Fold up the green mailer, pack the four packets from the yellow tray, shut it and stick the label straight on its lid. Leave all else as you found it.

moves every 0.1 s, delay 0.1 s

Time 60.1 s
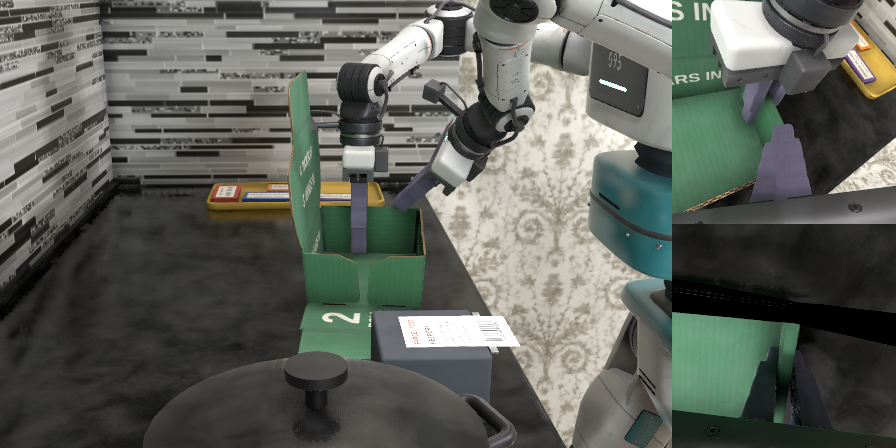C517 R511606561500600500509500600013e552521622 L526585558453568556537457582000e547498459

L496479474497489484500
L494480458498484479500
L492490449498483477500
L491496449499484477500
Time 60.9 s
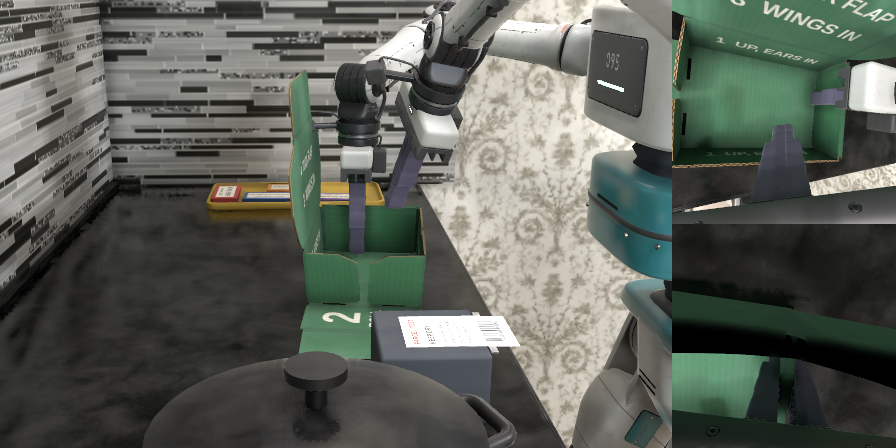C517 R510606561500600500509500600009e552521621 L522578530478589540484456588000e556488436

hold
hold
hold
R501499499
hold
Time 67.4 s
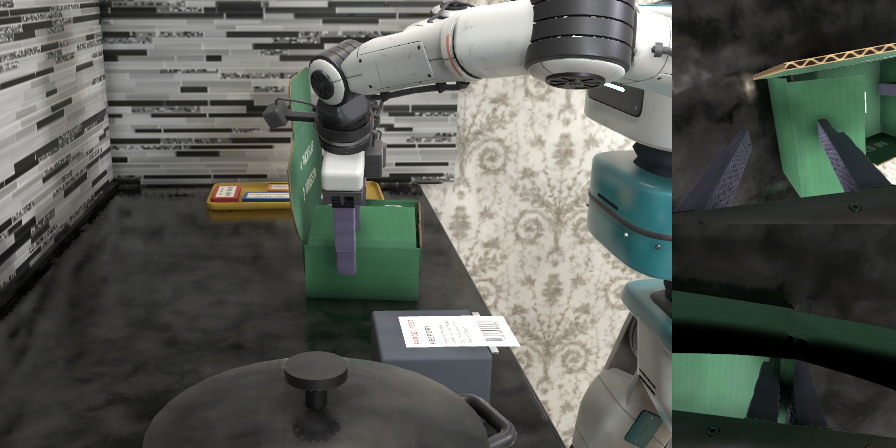C517 R510605570500600501510499600009e555521627 L505587508504591541510459591077e551511424

L502502517500499500500
L503502517499500500476
L502503514497500500500
L501503511496500500500
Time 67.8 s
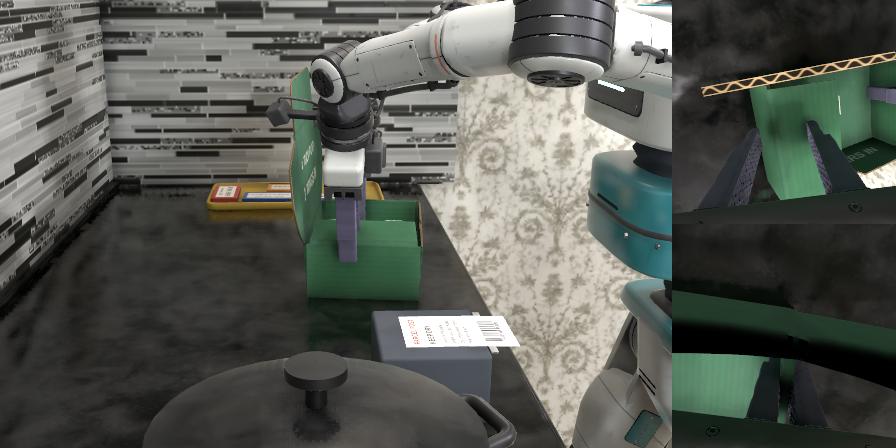C517 R511605570500600501509499600009e556521627 L505587514504591541509459591053e549511429

L501505506493500501500e496490518
R500499499499500500519 L501508502488500501494e495487526
L500512500483500501500e494487535
L501517500481500501500e493491541
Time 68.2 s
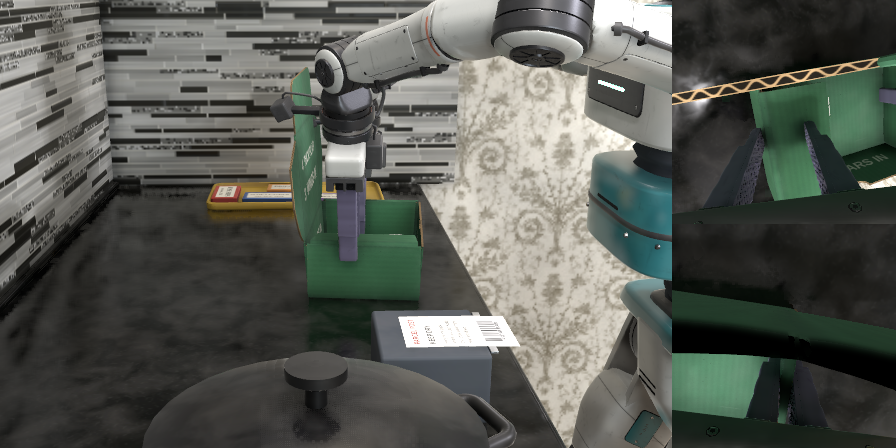C517 R511605570500600501509499600009e556521627 L505590517503596527509473596047e547507437

L501522500483500502500e494496539
R500500501500500500500 L500524499486500502500
L500524498490500501500
R500498500 L500523498494500500497
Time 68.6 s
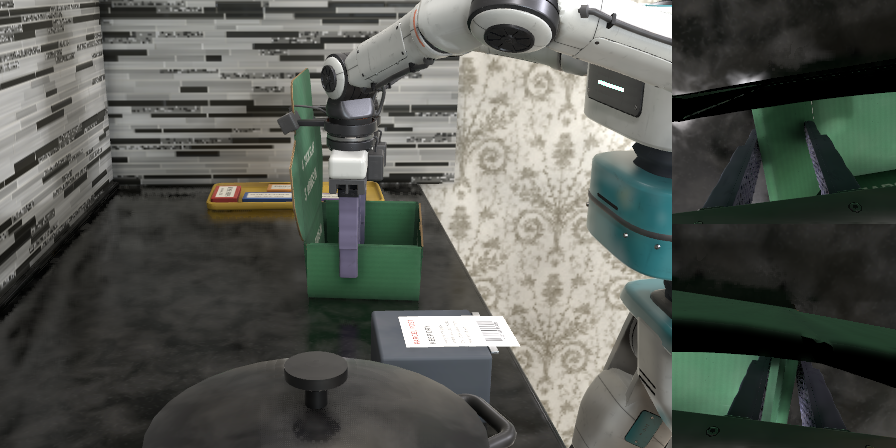C517 R511605569500600500509500600028e556521627 L506598517500600504510496599047e544505454

R500483500 L500516498497501500497
R500464500 L500508497
R500451500 L500502493499500500473
R501449496499500501472e506476500 L499499490500499500464
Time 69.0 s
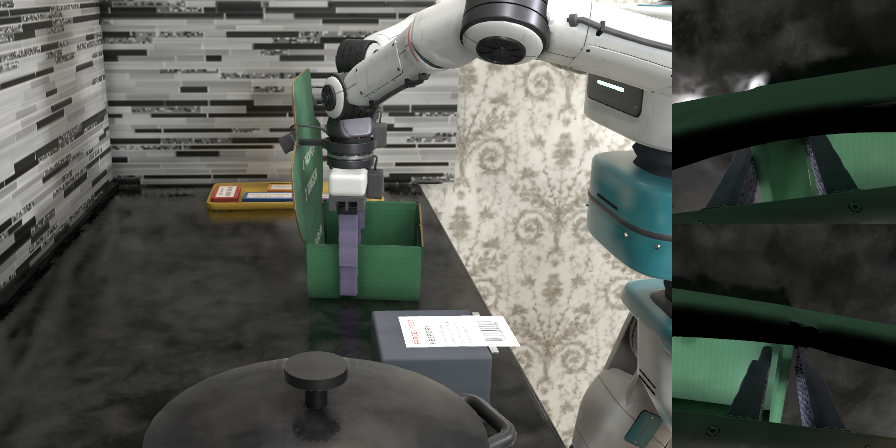C517 R511594569500600500509500600028e557518628 L506604516500600500510500599034e543508457

R508461480495498507500 L499497491500500500500
R517476461491496513500 L499497494
R520488448488496517500 L500497497
R520496440485496520500
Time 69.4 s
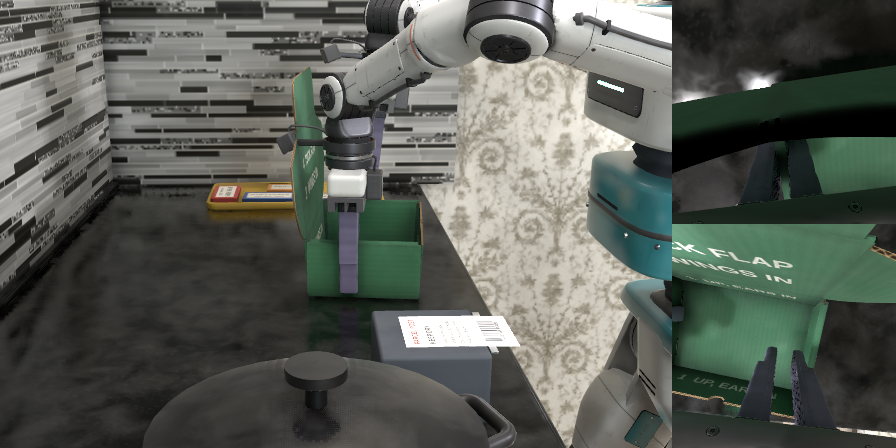C517 R515579558486599491505510599006e560510630 L505603512500600500510500599009e543508454

R519500436484495521500
R517500435484495520500e488502487
R508501435485495520500e479507476
R500503438486495519500e474518470
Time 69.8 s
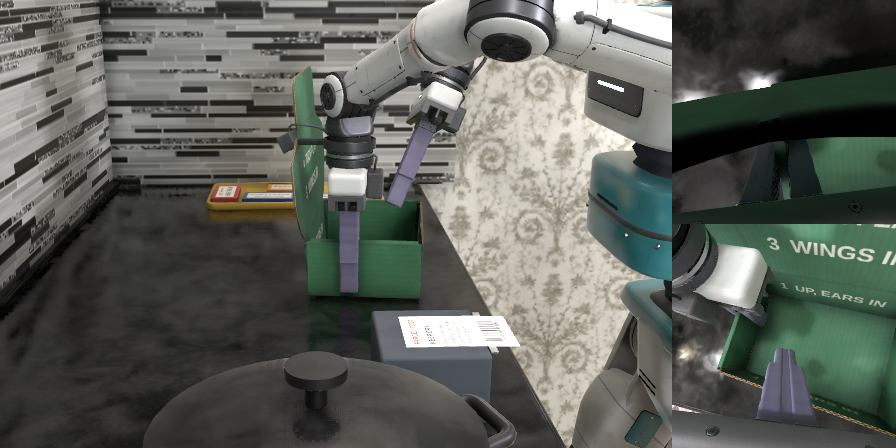C517 R522579530458585469492531595000e558511627 L505603512500600500510500599009e543507454

R498509450489496514500e477521472
R497514466493497508500e483522477
R497516483e491517488 L500498500
R499516496
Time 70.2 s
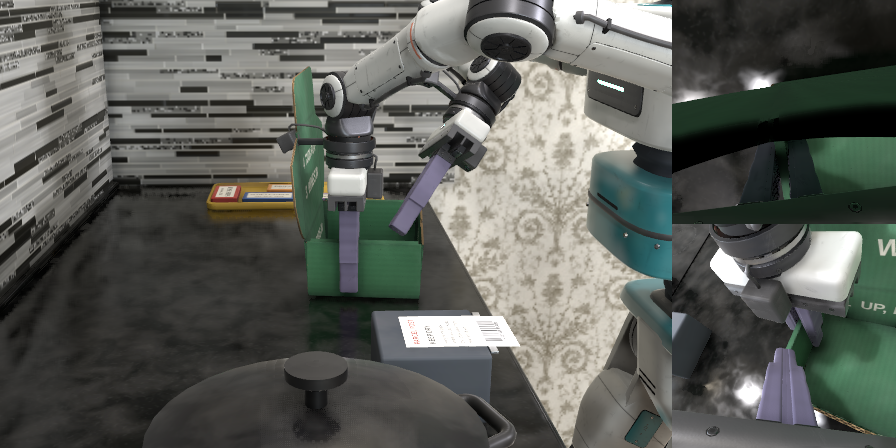C517 R522582512446572456481540590000e548519615 L505603512500600500510500599009e543507454

R500516503
R500518505 L501497501500500500504
R499520506 L500499500
R499522506 L500499499
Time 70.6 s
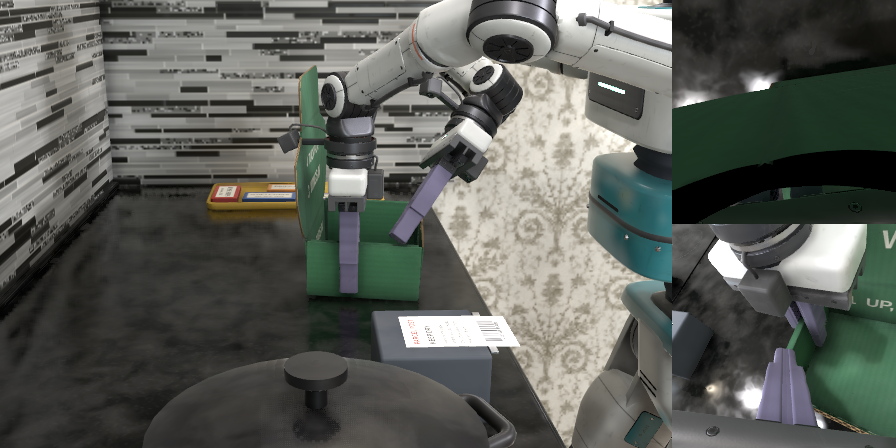C517 R522585511444569453478542588000e548522615 L505603512500600500510500599010e544508454

L500499499
R500521505 L500499499
L499502499
L498504499
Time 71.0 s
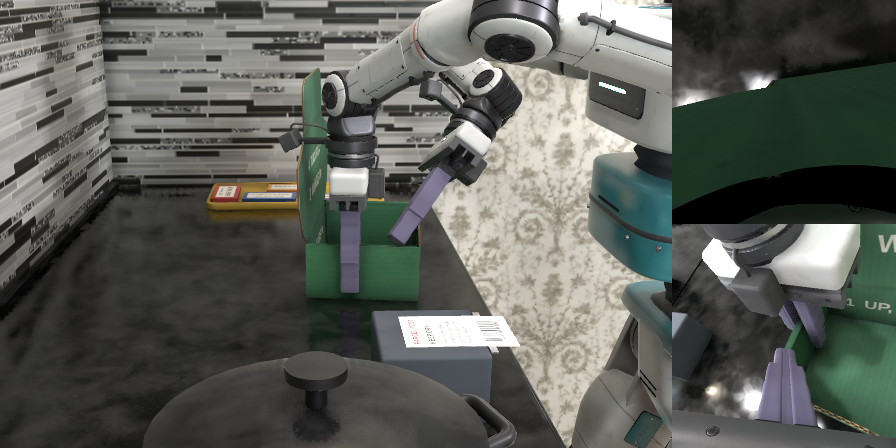C517 R521585511444568453478543588000e548524616 L506603512500600500510500599013e544508454

R501520504504501496500 L498505500
L498504500
L499504500
L499504500
